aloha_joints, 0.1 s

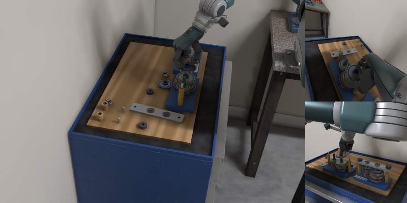R joints 74 75 -92 128 71 -40 26, 422 -146 117, -11 17 -98, 83 56 0, 7, tips 19 31 107, 18 61 109, 7 45 62, -10 43 56, -22 42 51. Torso joints 862. Base. Camera 334 950 831, 14 -77 -62, -98 -21 3
[1.297, 1.306, -1.610, 2.226, 1.238, -0.704, 0.460, 0.08, 0.019, 0.031, 0.107, 0.018, 0.061, 0.109, 0.007, 0.045, 0.062, -0.010, 0.043, 0.056, -0.022, 0.042, 0.051, 0.862, 0.000, 0.000, 0.000]

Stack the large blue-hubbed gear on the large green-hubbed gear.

[1.292, 1.305, -1.612, 2.223, 1.234, -0.699, 0.460, 0.00, 0.021, 0.053, 0.093, 0.023, 0.039, 0.094, 0.007, 0.044, 0.063, -0.010, 0.043, 0.056, -0.021, 0.041, 0.052, 0.862, 0.000, 0.000, 0.000]
